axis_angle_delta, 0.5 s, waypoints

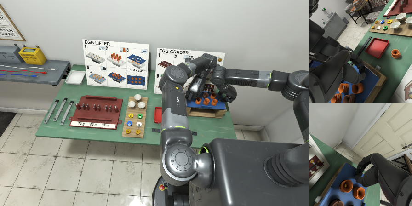R 475 -102 126, 0 1 -100, 0 -100 -1, 20, tips 15 29 124, 24 64 125, 6 64 124, -10 40 63, -21 39 58. L 477 97 127, 0 0 -100, 90 -44 0, 19, tips 14 -30 124, 24 -64 125, 6 -63 124, -10 -40 64, -21 -40 57. Base. Camera -103 303 842, 58 0 -81, 6 -100 4

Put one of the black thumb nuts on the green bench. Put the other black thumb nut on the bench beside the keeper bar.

right position: 0.0 -0.1 0.1; rotation: 0.00 0.00 1.00 60.4; gripper: 0.4; thumb: 0.2 2.6 -1.0; index: -0.2 -1.4 -0.4; middle: -0.1 -1.0 -0.4; ring: 0.0 0.0 -0.5; little: 0.0 0.0 -0.4
left position: -0.1 0.1 0.0; rotation: 0.00 0.00 1.00 60.1; gripper: 0.3; thumb: 0.5 -2.4 -0.8; index: -0.2 1.4 -0.5; middle: 0.0 0.9 -0.4; ring: 0.0 0.0 -0.5; little: 0.0 0.0 -0.3
